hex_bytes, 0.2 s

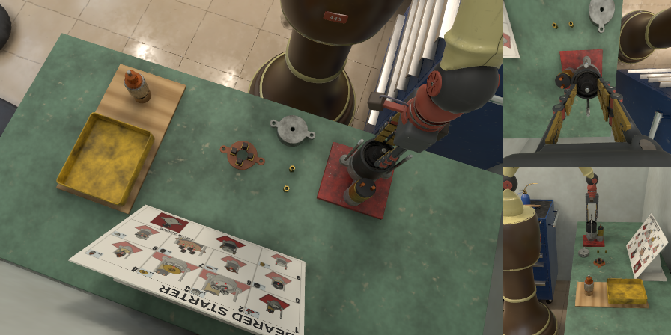R 291 708 245, 0 100 0, 32 0 95, 46. Base. Camera 1741, 1 96 28, 100 -1 0

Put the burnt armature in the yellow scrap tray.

7FF801886800800800A71800800800
